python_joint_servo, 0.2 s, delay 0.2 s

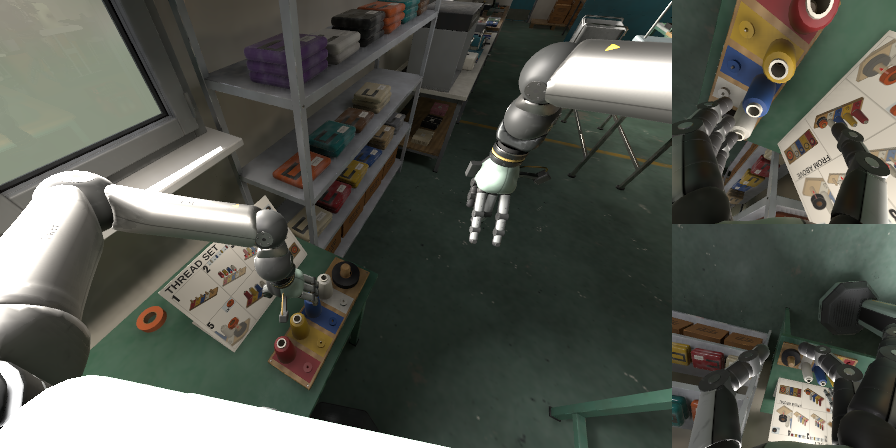R joints 120 32 -123 86 -74 25 -40, 607 -249 1221, 3 0 -100, -100 0 -3, 34, tips 0 -27 145, 23 103 129, 0 25 147, -23 102 130. L joints 80 43 -107 121 -72 -29 86, 425 187 990, 17 2 -98, -17 99 -1, 114, tips 0 66 145, 23 -65 146, 0 -65 146, -23 -64 147. Torso joints 923. Base. Camera 134 13 1647, 65 11 -75, 16 -99 0
right.servo_j([2.089, 0.555, -2.151, 1.495, -1.296, 0.429, -0.692])
right.gripper.move(0.034)
right.move_thumb(0.000, -0.027, 0.145)
right.move_index(0.023, 0.103, 0.129)
right.move_middle(0.000, 0.025, 0.147)
right.move_ring(-0.023, 0.102, 0.130)
left.servo_j([1.394, 0.746, -1.863, 2.120, -1.261, -0.503, 1.506])
left.gripper.move(0.114)
left.move_thumb(0.000, 0.066, 0.145)
left.move_index(0.023, -0.065, 0.146)
left.move_middle(0.000, -0.065, 0.146)
left.move_ring(-0.023, -0.064, 0.147)
torso.move(0.923)
base.move(0.000, 0.000, 0.000)

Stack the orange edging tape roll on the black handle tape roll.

right.servo_j([2.089, 0.554, -2.152, 1.494, -1.296, 0.429, -0.692])
right.move_index(0.023, 0.103, 0.128)
right.move_ring(-0.023, 0.103, 0.129)
left.servo_j([1.367, 0.927, -1.916, 2.296, -1.255, -0.579, 1.565])
left.gripper.move(0.113)
left.move_index(0.023, -0.066, 0.146)
left.move_middle(0.000, -0.065, 0.147)
left.move_ring(-0.023, -0.065, 0.147)
